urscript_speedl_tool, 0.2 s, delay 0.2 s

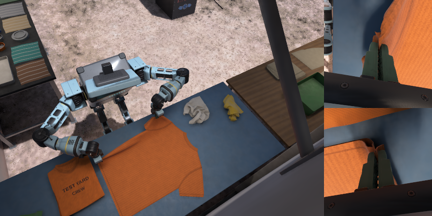R -349 1459 530, 0 100 0, -51 0 86, 4. L 43 1389 855, 0 100 0, 52 0 -86, 3. Base. Camera 2323, 5 83 56, 100 -6 0

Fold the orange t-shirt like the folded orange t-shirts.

speedl(in_tool([-0.002, -0.042, -0.035, 0.00, 0.00, 0.00]), a=5) # right
rq_move(247) # right
speedl(in_tool([0.001, 0.120, -0.081, 0.00, 0.00, 0.00]), a=5) # left
rq_move(246) # left
set_base([0.000, 0.000, 0.00])
